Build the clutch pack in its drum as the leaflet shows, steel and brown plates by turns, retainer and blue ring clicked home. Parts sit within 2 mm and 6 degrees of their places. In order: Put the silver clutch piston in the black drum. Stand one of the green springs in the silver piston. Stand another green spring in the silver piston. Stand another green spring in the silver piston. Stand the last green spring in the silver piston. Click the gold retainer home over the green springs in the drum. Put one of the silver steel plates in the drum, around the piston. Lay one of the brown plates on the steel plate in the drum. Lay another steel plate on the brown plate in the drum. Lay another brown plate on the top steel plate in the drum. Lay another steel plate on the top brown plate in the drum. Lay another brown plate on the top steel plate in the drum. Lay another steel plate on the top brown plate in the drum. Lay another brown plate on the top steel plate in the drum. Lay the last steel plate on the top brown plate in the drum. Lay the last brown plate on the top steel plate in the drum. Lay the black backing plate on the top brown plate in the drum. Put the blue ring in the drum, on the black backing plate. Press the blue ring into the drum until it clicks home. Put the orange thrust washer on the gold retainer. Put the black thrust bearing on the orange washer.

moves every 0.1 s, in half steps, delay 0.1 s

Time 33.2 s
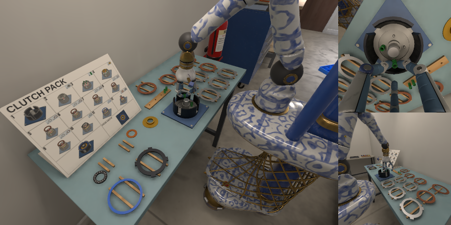C544 R519630419500600500406500535040t500486646i511507647m451528647e580516410

R500510500
R500510500
R500510500
R500510500
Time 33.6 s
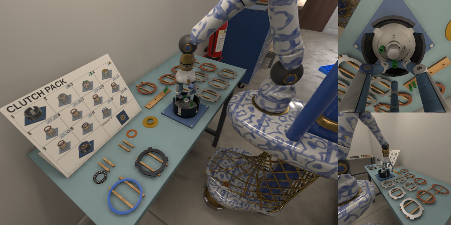C544 R518633419500600500406500535040t500486646i511507647m451528647e579517411

R500510500
R500510500
R500510500
R500510500
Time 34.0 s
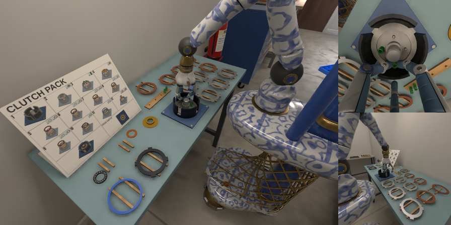C544 R518635419500600500406500535040t500486646i511507647m451528647e578518411

R500510500
R500510500
R500510500
R500510500
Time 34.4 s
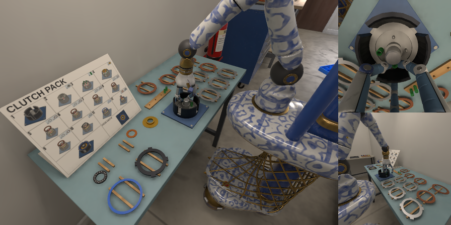C544 R518637419500600500406500535040t500486646i511507647m451528647e576518411

R500510500
R500506500
R500500500
R500498500
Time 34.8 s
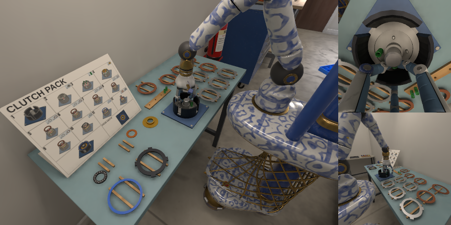C544 R518638419500600500406500535039t500486645i511507646m451528647e576519411

Rt500501502i501500500
Rt500501503i502500500
Rt500502503
Rt500503501
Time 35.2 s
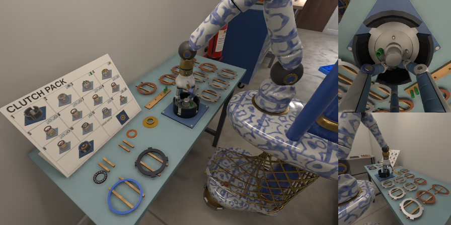C544 R518638419500600500406500535041t500485649i513508647m451528647e576519411

Rt500494501i507503500
Rt500484498i513506500
Rt500488496i511506500
Rt500490497i504503500
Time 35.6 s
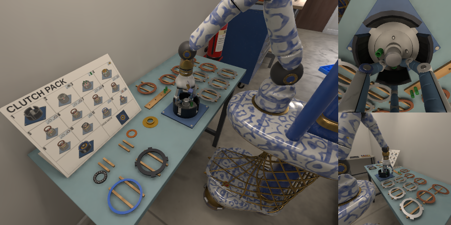C544 R518638419500600500406500535056t500474648i522512647m451528647e576519411

Rt500500499i498500500
Rt500504500
Ri497499500
Rt500504500
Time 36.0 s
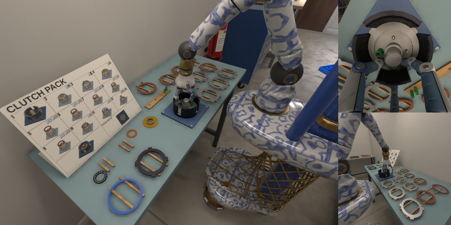C544 R518638419500600500406500535054t500475646i521512647m451528647e576519411

hold
hold
hold
R500476500
R500452502
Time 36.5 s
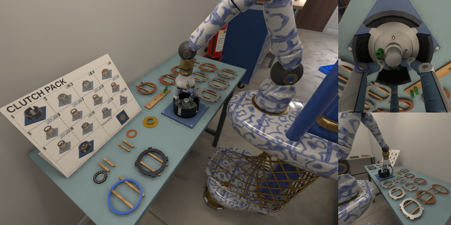C544 R518637419500600500406500535052t500477647i520512647m451528647e577518411

R495444508500502500500
R484452520500504500500
R464468543500506500500
R447480563500510500500
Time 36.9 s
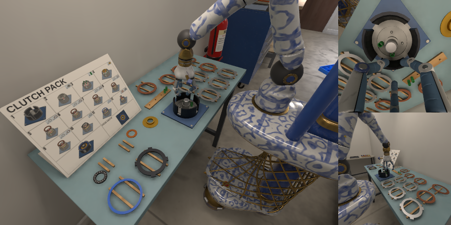C544 R515626424500600500407499537052t500477647i520512647m451528647e580517412

R438496576500512500500
R435506580500512500500
R439516578500512500500
R444524569500512502500
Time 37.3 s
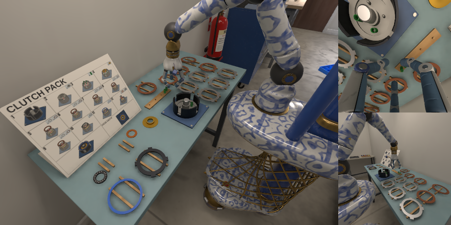C544 R501627440501600499411501545052t500477647i520512647m451528647e568525419

R458532552502510502500
R473534533502508502500
R487522515
R496508504
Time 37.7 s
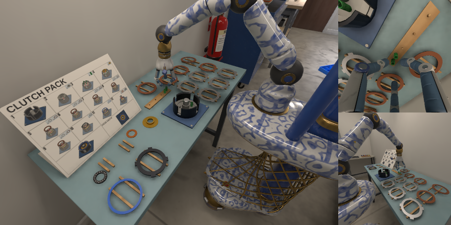C544 R495633448500600500414500550052t500477647i520512647m451528647e561532423

hold
hold
hold
R500506502
R498516502
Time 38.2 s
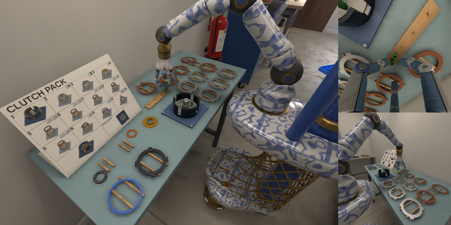C544 R495633448500600500414500550052t500477647i520512647m451528647e561532423

R496526502
R496532502
R498534502
R500530502
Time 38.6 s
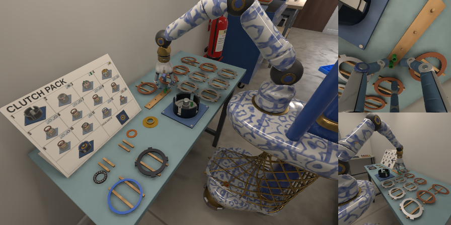C544 R494639448500600500414500550052t500477647i520512647m451528647e558535424

R500522502
R500514500
hold
hold
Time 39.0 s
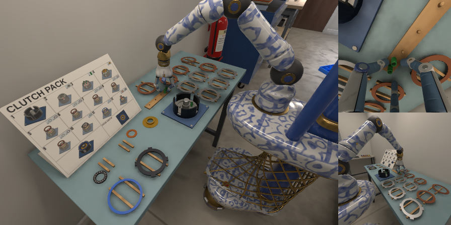C544 R494644449500600500414500550052t500477647i520512647m451528647e557536424

R500500500
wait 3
Rt500509500i492495500
hold
hold
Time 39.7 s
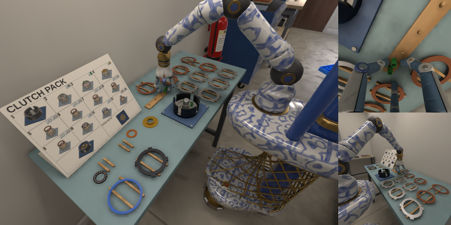C544 R494644449500600500414500550047t500481647i517510647m451528647e557536424

hold
hold
hold
hold
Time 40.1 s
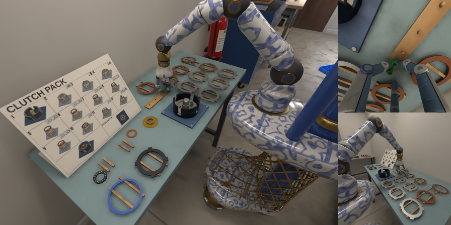C544 R494644449500600500414500550040t500486647i512507647m451528647e557536424

hold
hold
Rt500489500i509505500
hold
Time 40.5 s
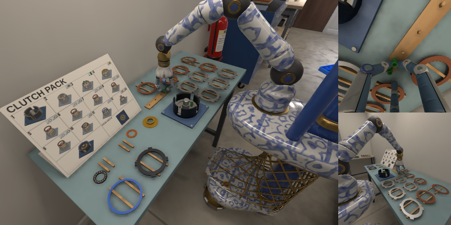C544 R494644449500600500414500550042t500484647i513508647m451528647e557536424

hold
hold
Ri502501500
hold
hold
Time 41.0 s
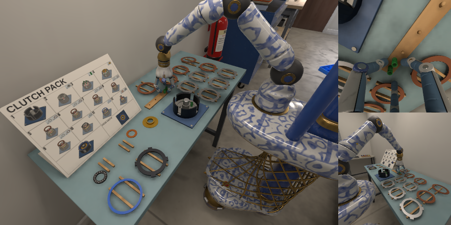C544 R494644449500600500414500550054t500475647i521512647m451528647e557536424

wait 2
R500480500
R500460500
R500454498
R498460498
